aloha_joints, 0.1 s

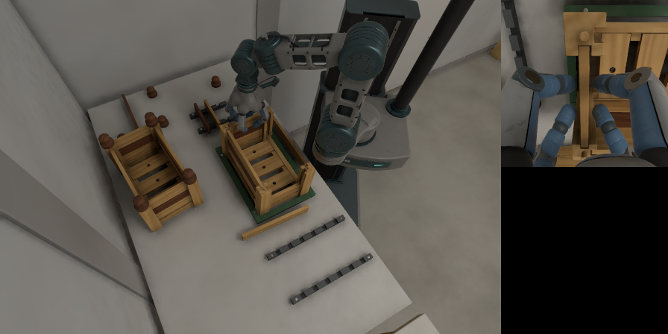R joints 33 68 -6 123 1 63 -93, 144 -367 145, -1 0 -100, 99 -15 0, 36, tips 0 -28 157, 28 0 158, 0 28 158, -28 0 158. Torso joints 587. Base. Camera 809 -260 979, -51 -7 -86, -15 99 1
[0.574, 1.185, -0.100, 2.139, 0.010, 1.098, -1.620, 0.23, 0.000, -0.028, 0.157, 0.028, 0.000, 0.158, 0.000, 0.028, 0.158, -0.028, 0.000, 0.158, 0.587, 0.000, 0.000, 0.000]

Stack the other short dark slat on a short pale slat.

[0.583, 1.177, -0.123, 2.091, 0.012, 1.170, -1.614, 0.19, 0.000, -0.024, 0.158, 0.023, 0.000, 0.158, 0.000, 0.023, 0.158, -0.023, 0.000, 0.158, 0.587, 0.000, 0.000, 0.000]
